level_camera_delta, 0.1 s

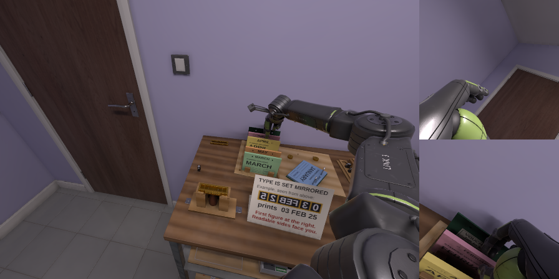R 276 458 670, 1 100 -1, 29 0 96, 17, tips 15 31 124, 24 63 125, 6 63 125, -10 40 66, -21 39 59. L -492 81 -24, 14 -12 98, 92 38 -8, 96, tips 15 12 123, 21 -106 124, 4 -106 125, -13 -107 122, -28 -104 102. Base. Head -33 36. Camera 574, 0 59 81, 100 0 0

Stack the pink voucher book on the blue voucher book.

R499507500500500501501t500500500i500500500m500500500r500500499l500500500 L500500500500500500500 B500500500 E501500
